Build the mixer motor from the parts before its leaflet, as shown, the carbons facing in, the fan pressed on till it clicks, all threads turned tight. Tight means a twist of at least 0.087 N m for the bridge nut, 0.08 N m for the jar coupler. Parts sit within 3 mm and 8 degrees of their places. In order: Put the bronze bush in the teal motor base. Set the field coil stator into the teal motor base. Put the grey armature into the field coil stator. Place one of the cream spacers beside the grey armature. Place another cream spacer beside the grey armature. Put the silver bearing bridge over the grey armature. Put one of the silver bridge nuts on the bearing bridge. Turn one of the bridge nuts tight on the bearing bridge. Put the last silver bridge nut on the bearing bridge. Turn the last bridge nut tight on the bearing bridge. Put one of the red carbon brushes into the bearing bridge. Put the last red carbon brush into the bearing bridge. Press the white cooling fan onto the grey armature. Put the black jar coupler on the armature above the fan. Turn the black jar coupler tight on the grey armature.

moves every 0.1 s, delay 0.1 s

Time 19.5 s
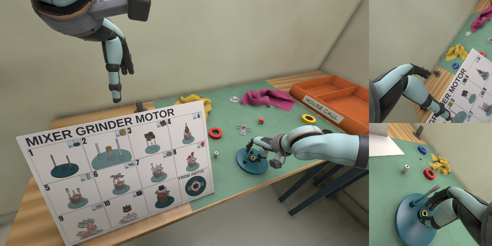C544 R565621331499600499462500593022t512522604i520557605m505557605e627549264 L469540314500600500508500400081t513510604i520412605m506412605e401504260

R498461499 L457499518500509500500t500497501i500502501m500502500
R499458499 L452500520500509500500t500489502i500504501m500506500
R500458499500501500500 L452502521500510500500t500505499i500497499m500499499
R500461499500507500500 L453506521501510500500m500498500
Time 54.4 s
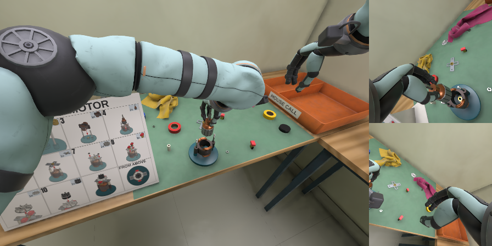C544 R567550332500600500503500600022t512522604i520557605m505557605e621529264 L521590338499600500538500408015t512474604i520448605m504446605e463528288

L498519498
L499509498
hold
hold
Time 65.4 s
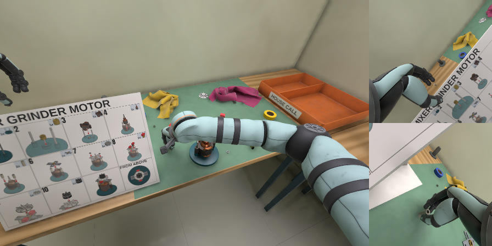C544 R487625343500600500446500584009t513527604i520548606m506548606e572573304 L413550315500600500523500403035t513484604i520437605m505437605e376522233

Rt500501500i500497500m500499499
Rt500505498i499498498m500498498
Ri499499499
Rt500508498i499497499m499495499
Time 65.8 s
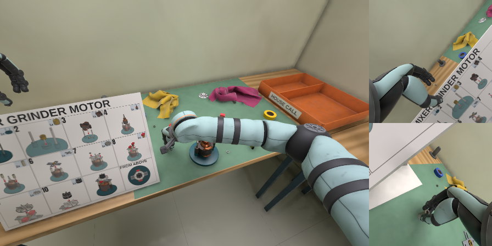C544 R487625343500600500446500584007t513526605i520545606m506547606e572573304 L413550315500600500523500403035t513484604i520437605m505437605e376522233

Rt501507499
hold
hold
hold
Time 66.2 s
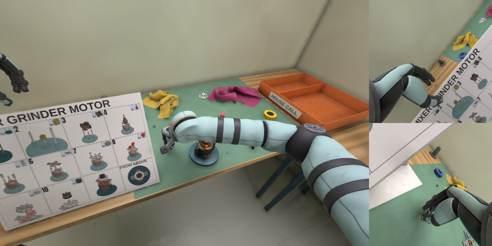C544 R487625343500600500446500584005t513527605i520545606m505545606e572573304 L413550315500600500523500403035t513484604i520437605m505437605e376522233

R501491499
R501482499
R501474499
R502471499
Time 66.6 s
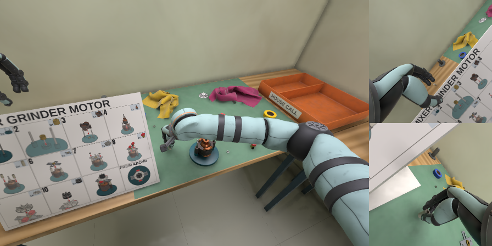C544 R487621343500600500446500584005t513527605i520545606m505545606e573571305 L413550315500600500523500403035t513484604i520437605m505437605e376522233

R501475499
R501482499
R501489499
hold
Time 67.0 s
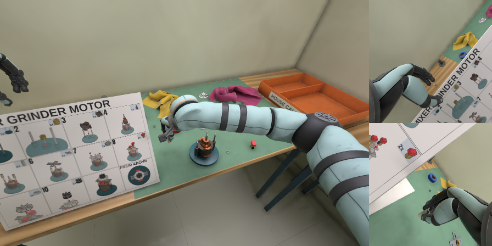C544 R487611343500600500446500584005t513527605i520545606m505545606e573565306 L413550315500600500523500403035t513484604i520437605m505437605e376522233

hold
hold
B501503495
B504513482
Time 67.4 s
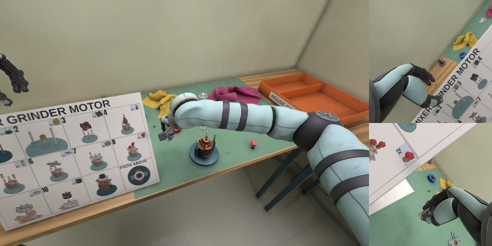C544 R487610343500600500446500584005t513527605i520545606m505545606e573565306 L413550315500600500523500403035t513484604i520437605m505437605e376522233

B508525464
B511534450
B513540443
B513540444
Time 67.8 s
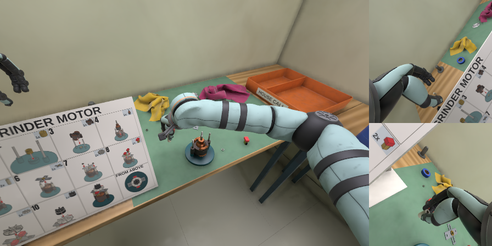C544 R487611343500600500446500584005t513527605i520545606m505545606e573565306 L413550316500600500524500403035t513484604i520437605m505437605e375522234

B511534451
B507523466
B503510484
hold
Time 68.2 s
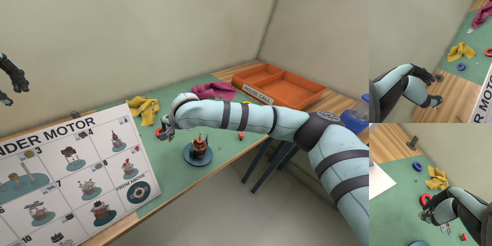C544 R489611342500600500446500584005t513527605i520545606m505545606e576565305 L414551315500600500523500403035t513484604i520437605m505437605e378521233

hold
hold
hold
hold
